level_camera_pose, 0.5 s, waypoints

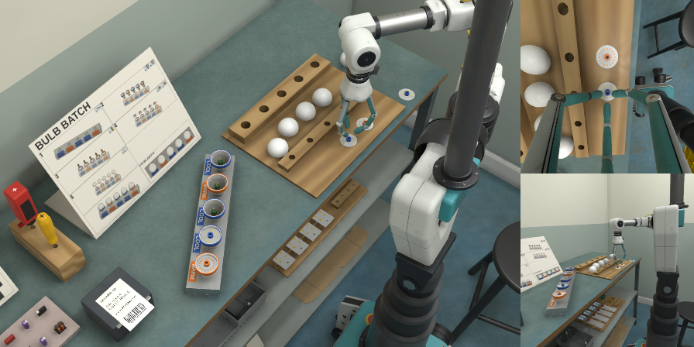R 245 1434 1269, 0 100 -1, 33 -1 -94, 21, tips 0 -17 199, 15 8 199, -15 8 199. Base. Camera 1488, 0 79 61, 100 0 0
R561859567500600499533499406021t500500500i500500500m500500500 B500500500

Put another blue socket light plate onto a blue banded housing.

R561867567500600500533500406021m499500500
